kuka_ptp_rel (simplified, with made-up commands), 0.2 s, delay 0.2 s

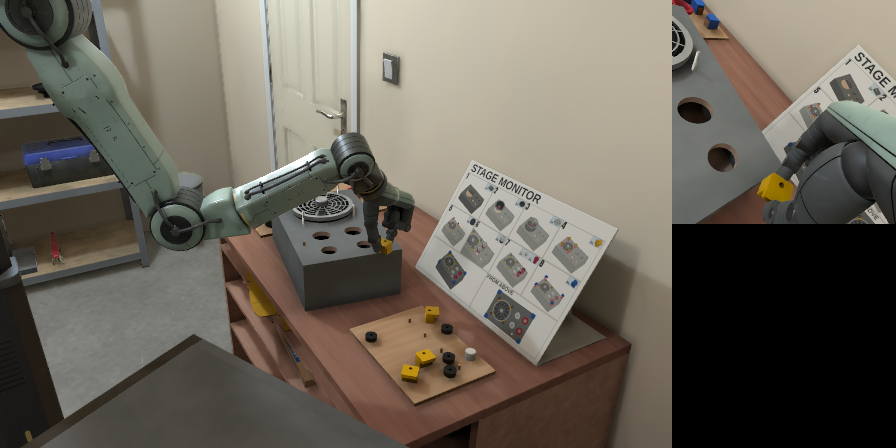R joints 29 18 97 24 -86 -37, 619 -190 162, 0 0 -100, 98 22 0, 12, tips 19 34 149, 21 76 150, 8 54 75, -13 52 67. Torso joints 794. Base. Camera -69 -1046 747, 49 75 -45, 83 -56 -2

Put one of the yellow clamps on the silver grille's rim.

PTP_REL {A1 -4.37, A2 -0.94, A3 2.80, A4 -6.95, A5 0.54, A6 10.69}
GRIP(0.0)
